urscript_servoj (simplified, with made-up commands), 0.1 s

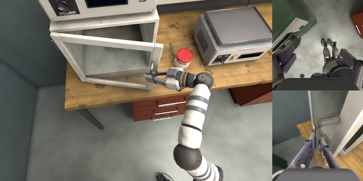R joints 160 -9 -86 88 102 -91 -83, 475 -435 1215, 89 12 -44, 13 -99 -1, 11. L joints 170 38 66 85 -44 -112 46, 339 220 1134, 0 0 -100, 0 -100 0, 120. Torso joints 404. Camera 355 -111 1807, 21 -36 -91, -86 -51 0
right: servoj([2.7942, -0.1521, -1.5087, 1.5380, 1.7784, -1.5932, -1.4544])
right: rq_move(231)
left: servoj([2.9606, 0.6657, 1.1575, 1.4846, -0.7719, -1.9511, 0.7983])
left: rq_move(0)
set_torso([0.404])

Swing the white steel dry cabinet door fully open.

right: servoj([2.8106, -0.2818, -1.5115, 1.6641, 1.7593, -1.6328, -1.4690])
right: rq_move(254)
left: servoj([2.9574, 0.6685, 1.1560, 1.4895, -0.7730, -1.9466, 0.7987])
set_torso([0.405])
